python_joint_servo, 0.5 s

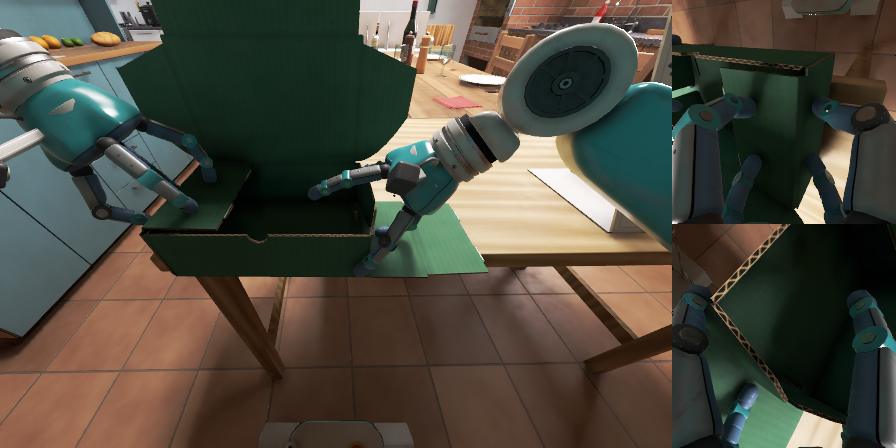R joints 24 21 -34 113 52 -78 52, 389 -32 808, 13 65 -75, 99 -4 14, 126, tips 0 -77 121, 72 0 124, 0 92 112, -43 0 120. L joints 32 54 -34 121 77 -78 11, 380 188 851, 5 -48 -87, -70 61 -38, 66, tips 0 40 123, 40 0 123, 0 -39 123, -37 0 123. Torso joints 415. Base. Head 0 43. Camera 159 0 1012, 73 0 -68, 0 -100 0
right.servo_j([0.423, 0.369, -0.586, 1.966, 0.900, -1.363, 0.909])
right.gripper.move(0.126)
right.move_thumb(0.000, -0.077, 0.121)
right.move_index(0.072, 0.000, 0.124)
right.move_middle(0.000, 0.092, 0.112)
right.move_ring(-0.043, 0.000, 0.120)
left.servo_j([0.550, 0.949, -0.594, 2.119, 1.352, -1.354, 0.196])
left.gripper.move(0.066)
left.move_thumb(0.000, 0.040, 0.123)
left.move_index(0.040, 0.000, 0.123)
left.move_middle(0.000, -0.039, 0.123)
left.move_ring(-0.037, 0.000, 0.123)
torso.move(0.415)
base.move(0.000, 0.000, 0.000)
head.move(0.001, 0.750)

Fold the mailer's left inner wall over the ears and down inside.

right.servo_j([0.422, 0.366, -0.590, 1.956, 0.897, -1.357, 0.904])
right.move_thumb(0.000, -0.073, 0.123)
right.move_middle(0.001, 0.085, 0.116)
right.move_ring(-0.051, 0.000, 0.120)
left.servo_j([0.606, 0.926, -0.676, 2.154, 1.216, -1.421, 0.282])
left.gripper.move(0.058)
left.move_index(0.032, 0.000, 0.123)
left.move_middle(0.000, -0.032, 0.123)
left.move_ring(-0.036, 0.000, 0.123)
head.move(0.000, 0.749)
